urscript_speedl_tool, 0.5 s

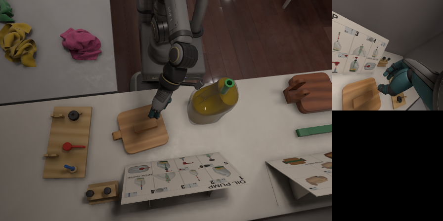R 24 706 264, 1 100 1, -62 2 -79, 24, tips 13 21 104, 18 57 105, 4 58 105. Base. Camera 1020, 6 93 35, 100 -6 0

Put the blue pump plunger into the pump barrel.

speedl(in_tool([-0.127, 0.235, 0.075, 0.00, 0.01, -0.14]), a=5)
rq_move(179)
set_thumb([0.000, 0.000, 0.000])
set_index([0.000, 0.000, 0.000])
set_middle([0.000, 0.000, 0.000])
set_base([0.000, 0.000, 0.000])
